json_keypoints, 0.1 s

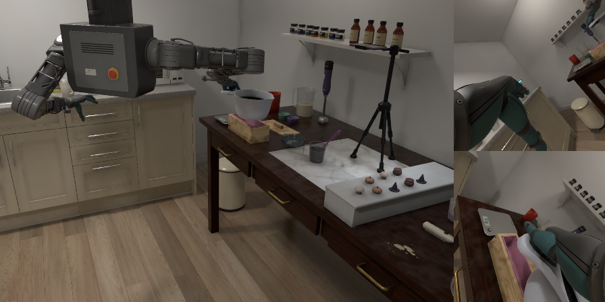R 569 -311 1049, 11 -24 -97, 98 -13 14, 0, tips 64 99 75, 22 49 64, 5 48 66, -12 52 88. L 254 368 1000, 64 -6 -77, -75 18 -64, 96, tips 15 12 123, 21 -106 124, 4 -106 125, -13 -107 122. Base. Camera -1321 -977 1576, 87 32 -38, 35 -94 1
{"right": {"points": [556.6, -282.5, 1164.7, 559.5, -309.4, 1047.4, 579.1, -312.0, 1050.2], "thumb": [63.9, 99.0, 74.9], "index": [22.3, 48.6, 64.3], "middle": [4.9, 48.2, 66.1], "ring": [-11.9, 51.6, 87.7]}, "left": {"points": [177.1, 375.3, 1092.4, 210.4, 378.2, 963.4, 297.3, 357.6, 1037.4], "thumb": [15.0, 12.0, 123.1], "index": [21.1, -105.7, 124.2], "middle": [4.0, -106.2, 125.3], "ring": [-12.6, -106.9, 121.5]}, "base": [0.0, 0.0, 0.000]}

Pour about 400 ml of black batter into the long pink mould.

{"right": {"points": [596.2, -234.0, 1159.7, 596.9, -266.0, 1043.6, 616.4, -269.3, 1046.4], "thumb": [64.5, 95.4, 80.1], "index": [22.4, 48.8, 61.7], "middle": [4.9, 49.7, 62.7], "ring": [-12.4, 51.3, 81.6]}, "left": {"points": [177.8, 374.9, 1092.2, 211.1, 377.5, 963.1, 297.9, 357.0, 1037.3]}}
